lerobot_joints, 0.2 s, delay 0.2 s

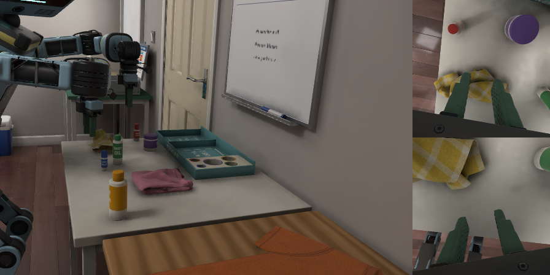R joints 115 25 -95 121 86 -86 70, 373 -57 874, -2 0 -100, 45 -89 -1, 36. L joints 127 22 -95 92 -82 88 -105, 522 72 956, 1 -1 -100, 10 -99 1, 29. Torso joints 392. Base. Camera 390 -1451 1248, 28 92 -26, 96 -27 7
{"right_j1.pos": 115.3, "right_j2.pos": 25.0, "right_j3.pos": -95.0, "right_j4.pos": 121.0, "right_j5.pos": 85.7, "right_j6.pos": -85.7, "right_j7.pos": 69.7, "right_grip.pos": 32, "left_j1.pos": 126.7, "left_j2.pos": 22.1, "left_j3.pos": -94.8, "left_j4.pos": 91.5, "left_j5.pos": -82.2, "left_j6.pos": 87.8, "left_j7.pos": -105.3, "left_grip.pos": 26, "t1.pos": 392.4, "forward.pos": 0.0, "left.pos": 0.0, "turn_left.pos": 0.0}

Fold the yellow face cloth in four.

{"right_j1.pos": 115.3, "right_j2.pos": 22.4, "right_j3.pos": -96.5, "right_j4.pos": 117.6, "right_j5.pos": 85.1, "right_j6.pos": -84.2, "right_j7.pos": 54.5, "right_grip.pos": 35, "left_j1.pos": 126.7, "left_j2.pos": 22.1, "left_j3.pos": -94.9, "left_j4.pos": 91.5, "left_j5.pos": -82.2, "left_j6.pos": 87.8, "left_j7.pos": -105.3, "left_grip.pos": 26, "t1.pos": 392.6, "forward.pos": 0.0, "left.pos": 0.1, "turn_left.pos": 0.0}
